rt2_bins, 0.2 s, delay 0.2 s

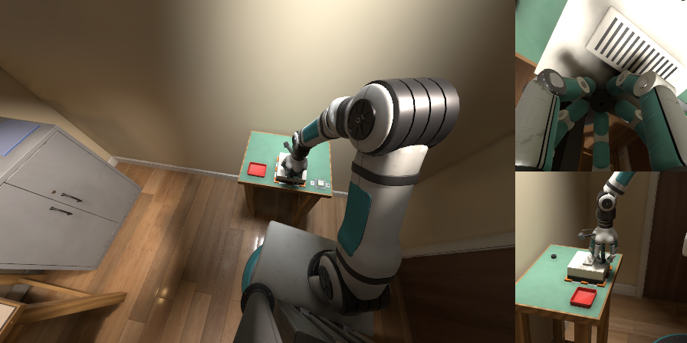R 473 178 83, 0 0 -100, -19 -98 0, 32, tips 0 -24 146, 23 -7 147, 14 19 146, -14 19 146, -22 -7 147. Camera 6 209 834, 48 16 -86, 31 -95 0

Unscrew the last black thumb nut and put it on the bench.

0 128 129 128 128 128 82 220 128 133 128 126 129 128 125 124 128 130 126 128 132 129 128
